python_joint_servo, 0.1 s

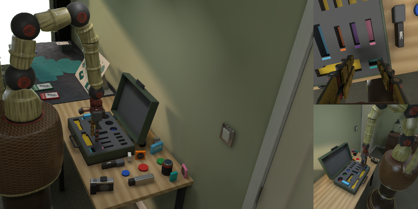R joints 0 11 59 102 3 8 13, 400 1 145, 0 1 -100, -28 -96 -1, 52. Torso joints 438. Base. Camera -272 -1371 1209, 54 69 -48, 82 -57 10
arm.servo_j([0.004, 0.187, 1.029, 1.785, 0.047, 0.134, 0.230])
arm.gripper.move(0.052)
torso.move(0.438)
base.move(0.000, 0.000, 0.000)

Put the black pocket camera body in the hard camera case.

arm.servo_j([0.155, 0.177, 1.031, 1.825, -0.040, 0.097, 0.200])
